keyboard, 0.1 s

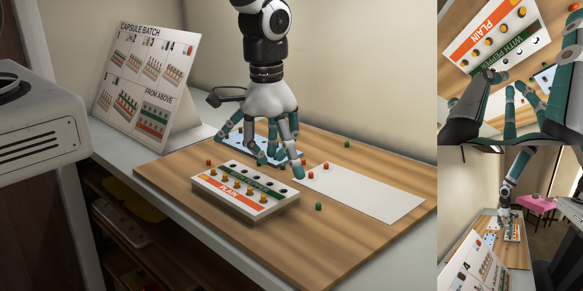R 68 372 758, 0 100 -1, 79 0 61, 18, tips 0 -17 147, 112 -36 130, 10 14 147, -10 14 147, -110 -36 132. Base. Camera 451, -3 41 91, 100 8 0

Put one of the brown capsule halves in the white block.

> d5 f1 w20 index 1 0 -1 little -1 0 -1
